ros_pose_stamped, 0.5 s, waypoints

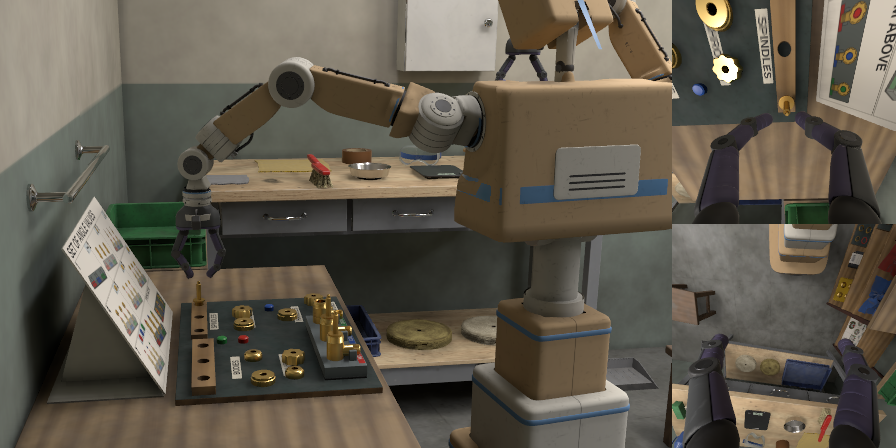R 393 -113 453, 0 0 -100, 0 100 0, 126, tips 0 -74 146, 0 74 147. L 236 728 99, -1 0 -100, 15 99 0, 26, tips 0 21 146, 0 -21 147. Base. Camera -1484 968 609, 93 -29 -23, -30 -95 1
right_pose: {position: {x: 0.3933, y: -0.1134, z: 0.4526}, orientation: {x: 0.000, y: -1.000, z: 0.001, w: 0.001}}
right_gripper: {position: 0.1261}
right_thumb: {thumb_x: 0.0000, thumb_y: -0.0744, thumb_z: 0.1461}
right_index: {index_x: 0.0000, index_y: 0.0736, index_z: 0.1467}
left_pose: {position: {x: 0.2363, y: 0.7283, z: 0.0991}, orientation: {x: -0.074, y: -0.997, z: 0.002, w: 0.003}}
left_gripper: {position: 0.0258}
left_thumb: {thumb_x: 0.0000, thumb_y: 0.0212, thumb_z: 0.1461}
left_index: {index_x: 0.0000, index_y: -0.0212, index_z: 0.1467}
base: {forward: 0.0000, left: 0.0000, turn_left: 0.000}

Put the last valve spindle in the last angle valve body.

right_pose: {position: {x: 0.3931, y: -0.1136, z: 0.4526}, orientation: {x: 0.000, y: -1.000, z: 0.002, w: 0.001}}
left_pose: {position: {x: 0.2390, y: 0.7306, z: 0.0995}, orientation: {x: -0.075, y: -0.997, z: 0.000, w: 0.001}}
left_gripper: {position: 0.0259}
left_thumb: {thumb_x: 0.0000, thumb_y: 0.0210, thumb_z: 0.1461}
left_index: {index_x: 0.0000, index_y: -0.0205, index_z: 0.1466}
base: {forward: 0.0001, left: 0.0000, turn_left: 0.000}
